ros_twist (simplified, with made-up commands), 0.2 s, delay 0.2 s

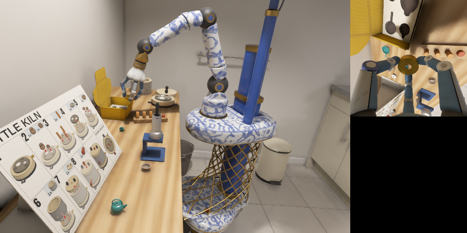R 522 -51 984, 27 -1 -96, -74 63 -21, 40, tips 0 -30 146, 25 14 146, -22 13 146. Base. Camera 758 1017 1368, -38 -83 -40, -92 38 8

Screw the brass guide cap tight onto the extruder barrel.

twist: {linear: {x: 0.036, y: 0.197, z: 0.081}, angular: {x: -0.11, y: -0.04, z: 0.75}}
gripper: {position: 0.025}
thumb: {thumb_x: 0.000, thumb_y: 0.000, thumb_z: 0.000}
index: {index_x: 0.000, index_y: 0.000, index_z: 0.000}
middle: {middle_x: 0.000, middle_y: 0.000, middle_z: 0.000}
cmd_vel: {linear: {x: 0.000, y: 0.000}, angular: {z: 0.00}}
